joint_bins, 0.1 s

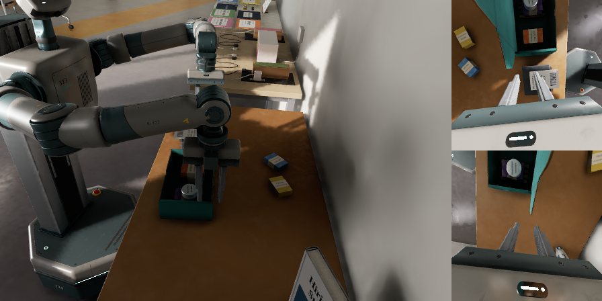R joints 106 30 -93 52 98 -102 -84, 765 -328 204, 0 0 -100, 96 28 0, 40. L joints 104 34 -87 102 104 -84 -1, 603 94 180, 8 -23 -97, -94 -34 1, 40. Torso joints 571. Base. Camera 943 -899 787, -20 78 -59, 96 28 5

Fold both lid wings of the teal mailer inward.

128 127 128 127 128 128 128 80 127 128 129 123 129 126 121 79 128 128 128 128
